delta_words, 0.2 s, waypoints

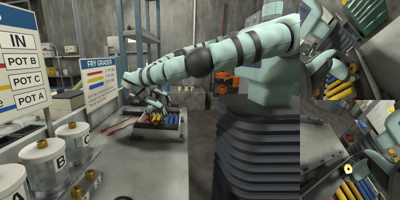R 57 271 854, 0 100 -1, 100 0 6, 32, tips 12 17 104, 18 62 106, 3 62 105. L 17 273 652, 0 100 0, -100 0 1, 34, tips 12 -16 105, 17 -62 106, 3 -62 106. Base. Camera 1229, -1 26 97, 100 4 0

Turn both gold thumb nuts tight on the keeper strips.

R left 1 up 1 tipaway 1 ccw 27 open 1t500500500i500500500m500500500 L right 1 near 1 ccw 26 close 1t500500500i500499500m500500500 B500500500
